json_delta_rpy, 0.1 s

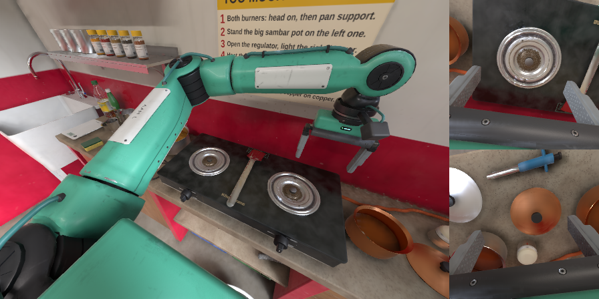R 462 -521 997, 0 0 -100, 0 100 0, 110. L 496 -67 1093, 0 0 -100, 0 100 0, 110. Base. Head 27 40. Camera 130 35 1364, 68 35 -64, 45 -89 0

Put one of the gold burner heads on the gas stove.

{"base": {"forward": -3.0, "left": 26.7, "turn_left": 0.0}}
